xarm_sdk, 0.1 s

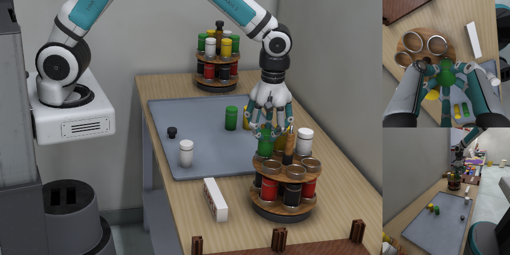R 536 -244 218, 0 0 -100, -5 100 0, 35, tips 0 -26 145, 25 -8 146, 15 20 145, -15 20 145, -24 -8 146. Base. Camera -131 -1327 873, 34 82 -46, 93 -37 3
arm.set_servo_cartesian([536.2, -244.1, 218.4, -180.0, 0.1, -177.2])
arm.set_gripper_position(188)
arm.move_thumb(0.0, -26.4, 145.4)
arm.move_index(24.6, -7.9, 145.7)
arm.move_middle(14.7, 20.3, 145.0)
arm.move_ring(-14.9, 20.1, 145.3)
arm.move_little(-24.5, -8.2, 145.6)
base.move(0.0, 0.0, 0.0)

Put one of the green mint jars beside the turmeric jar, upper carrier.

arm.set_servo_cartesian([536.0, -244.1, 215.9, -180.1, 0.4, -177.2])
arm.set_gripper_position(114)
arm.move_thumb(0.0, -25.4, 144.9)
arm.move_index(22.6, -6.9, 144.7)
arm.move_middle(13.2, 18.8, 144.0)
arm.move_ring(-13.4, 18.6, 144.3)
arm.move_little(-22.5, -7.2, 144.6)
base.move(-0.1, 0.1, 0.0)
